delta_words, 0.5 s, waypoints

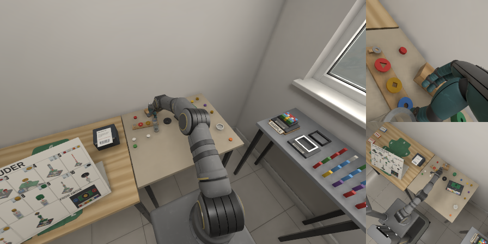R -186 677 667, -4 100 0, -56 -3 83, 39, tips 12 13 105, 17 65 106, 4 65 106. Base. Camera 751, 0 74 67, 100 0 0

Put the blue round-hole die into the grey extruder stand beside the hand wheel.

R right 1 down 51 tipaway 0 open 1t500500500m500500500 B500500500
